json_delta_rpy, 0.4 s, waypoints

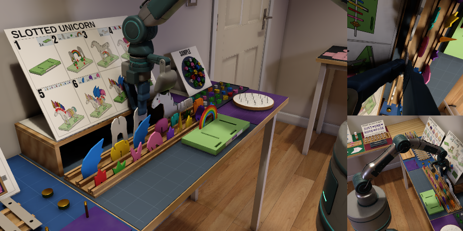R 709 -39 107, 4 0 -100, -98 17 -4, 3. Base. Camera 245 666 471, 40 -82 -41, -90 -45 0

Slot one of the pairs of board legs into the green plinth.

{"arm": {"position": {"x": -6.4, "y": -3.8, "z": 40.2}, "rotation": {"roll": 0.1, "pitch": 1.0, "yaw": -9.6}, "grip": 0.00}, "base": {"forward": 0.1, "left": 0.0, "turn_left": 0.0}}
